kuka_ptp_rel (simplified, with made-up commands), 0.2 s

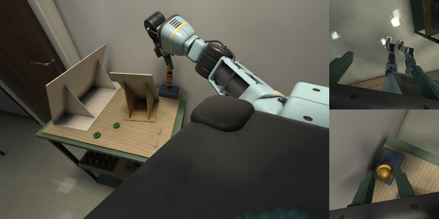R joints 98 45 -63 48 -128 109 109, 563 -558 210, -13 -31 -94, -92 40 -1, 36. L joints 151 59 -91 131 -47 102 -103, 260 240 388, 0 0 -100, 0 -100 0, 110. Torso joints 483. Base. Head -46 46. Camera 115 -58 556, 49 -50 -71, -72 -70 0

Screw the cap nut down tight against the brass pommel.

R: PTP_REL {A1 -1.23, A2 3.14, A3 -0.22, A4 6.46, A5 1.18, A6 -1.65, A7 -6.61}
L: PTP_REL {A1 0.07, A2 0.01, A3 0.04, A4 0.08, A5 0.08, A6 -0.01, A7 0.08}
